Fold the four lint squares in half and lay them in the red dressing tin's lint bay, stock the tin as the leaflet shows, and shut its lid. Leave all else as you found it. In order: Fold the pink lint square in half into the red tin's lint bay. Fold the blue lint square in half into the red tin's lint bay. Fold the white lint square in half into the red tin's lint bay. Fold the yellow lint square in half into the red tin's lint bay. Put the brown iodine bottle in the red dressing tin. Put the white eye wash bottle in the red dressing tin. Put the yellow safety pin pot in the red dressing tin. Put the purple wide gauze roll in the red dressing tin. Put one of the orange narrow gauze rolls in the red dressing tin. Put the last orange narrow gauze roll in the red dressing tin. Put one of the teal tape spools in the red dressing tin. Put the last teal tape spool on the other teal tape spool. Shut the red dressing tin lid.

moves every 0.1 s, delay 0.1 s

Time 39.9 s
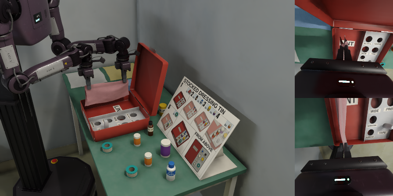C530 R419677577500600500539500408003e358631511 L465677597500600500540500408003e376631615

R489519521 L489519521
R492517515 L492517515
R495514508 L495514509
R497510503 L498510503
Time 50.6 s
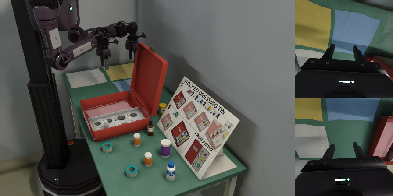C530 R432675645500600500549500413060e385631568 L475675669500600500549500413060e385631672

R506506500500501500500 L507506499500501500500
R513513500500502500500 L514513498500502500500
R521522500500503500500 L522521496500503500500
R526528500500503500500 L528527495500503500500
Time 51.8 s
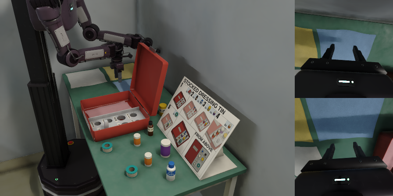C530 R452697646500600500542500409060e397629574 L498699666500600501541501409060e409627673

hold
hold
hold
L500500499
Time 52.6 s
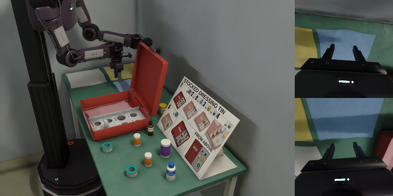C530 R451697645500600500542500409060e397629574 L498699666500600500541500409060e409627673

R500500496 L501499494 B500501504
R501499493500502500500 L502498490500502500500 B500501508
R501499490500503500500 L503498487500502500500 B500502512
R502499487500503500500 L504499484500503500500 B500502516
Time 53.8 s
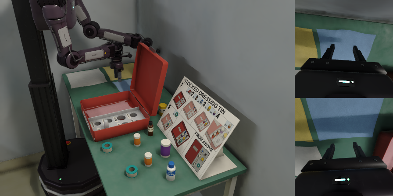C530 R451697645500600500542500409060e398631573 L498699666500600500541500409060e410624675

R500500497 L500499496500501500500
hold
R500499499
hold
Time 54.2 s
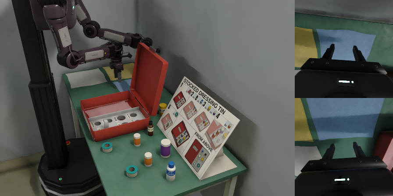C530 R451697645500600500542500409060e398631573 L498699666500600500541500409060e410623675

hold
hold
hold
R499504499e501504502 L499503499e503503500
R499511499e501512501 L499511499e503510500
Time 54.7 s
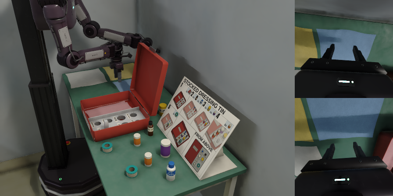C530 R451698645500600500542500409060e398631573 L498700666500600500541500409060e410624675

R499518499e501518501 L499518500e503517500
R500520500e501520502 L499519500e503519500
R500517500e501519502 L499516500e502518500
R499510500e500512501 L499510499e502511499
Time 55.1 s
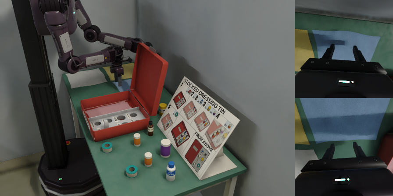C530 R451706646500600500542500409060e398640573 L498708666500600500541500409060e410632676

hold
L499499499
R499499499
hold
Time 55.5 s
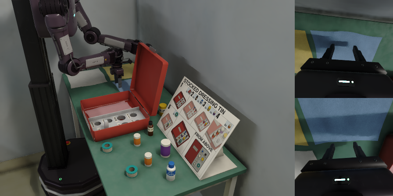C530 R451707645500600500542500409060e398641573 L498709666500600500541500409060e410633675

hold
R502501500 L501500500
R504503500500501500500 L503501499
R507505500 L506503499500501500500
R509506500500501500500 L508503499
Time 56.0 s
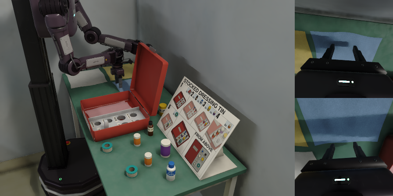C530 R453708646500600500541500409060e399641574 L499710666500600500541500409060e413632675

R509507500500502500500 L507504499500501500500
R508507500 L506504499
R505506500 L504503499500501499500
R503504500 L502502499
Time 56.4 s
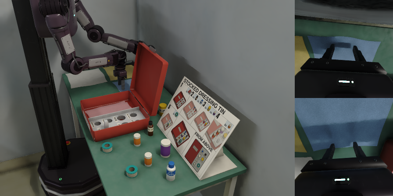C530 R457712646500600500540500408060e402640576 L503712666500600500540500408060e417630675

R501503500 L500501499
R499503500 L499501499
R499503500 L499503500
R500504499 L499504500
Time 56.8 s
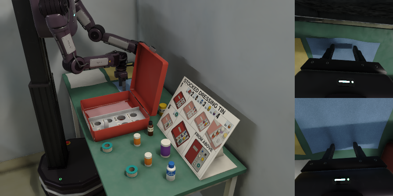C530 R458713646500600500540500408060e403640576 L503713665500600500539500408060e418629675

R500504499 L499503500
R499503499 L499503499
R498503500 L499502499
L498502500
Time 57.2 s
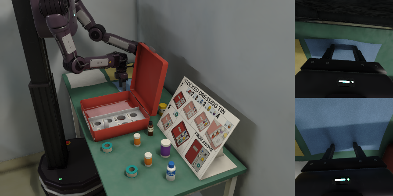C530 R458715646500600500540500408060e403640576 L504715665500600500539500408060e419628675

R499502499 L499502500
R499503499 L499501500
R499503499500501500500
hold
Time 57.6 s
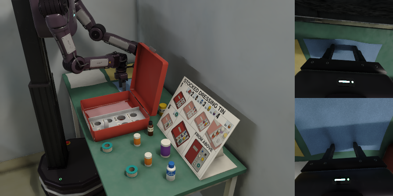C530 R458715646500600500539500408060e403640577 L504716665501600500539500408060e419628675

R499503499500500500500
hold
R499503499500500500492 L499501500500500501492
hold
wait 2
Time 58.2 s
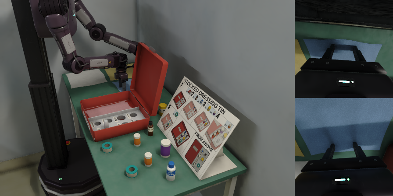C530 R458715646500600500539500408060e403640577 L504716665500600500539500408060e420628674

R499503499500501500490
L498502501500500500500
R498503499500500500508
hold
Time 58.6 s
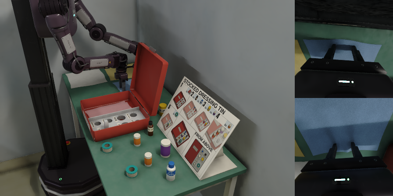C530 R458715646500600500539500408045e403640577 L504716665500600500539500408052e420628675

hold
hold
hold
hold
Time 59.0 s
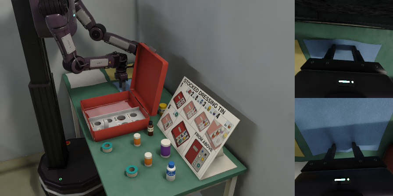C530 R458715646500600500539500408053e403640577 L504716665500600500539500408052e420628675

R499503499500500500494 L498501501500500500494
hold
hold
hold
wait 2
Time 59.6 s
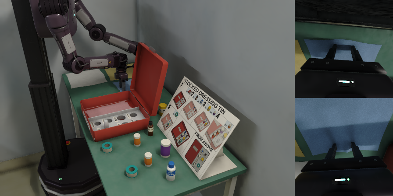C530 R458715646500600500539500408048e403640577 L504716665500600500539500408047e419628675

R499503499500500500492 L499501500500500500493
hold
hold
R499503498500500500493 L498501500500500500494
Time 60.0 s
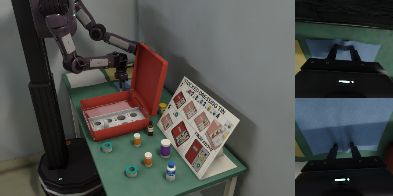C530 R458715646500600500539500408041e403640577 L504716665500600500539500408041e420628675

hold
hold
R498503498500500500493 L498501500500500500493
hold
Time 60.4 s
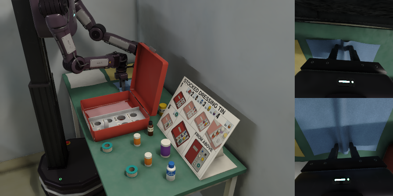C530 R458715646500600500539500408029e403640577 L504716665500600500539500408029e419628675

R498503499
R498503499500500500493 L498501500500500500493
hold
hold
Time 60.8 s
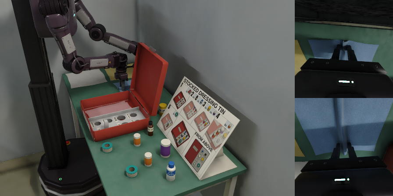C530 R458715646500600500539500408024e403640577 L504716665501600500539500408023e419628675

R499503498500500500493 L498501500500500501494
hold
R498503499
hold
R498503499500500500493 L498502500500500500493
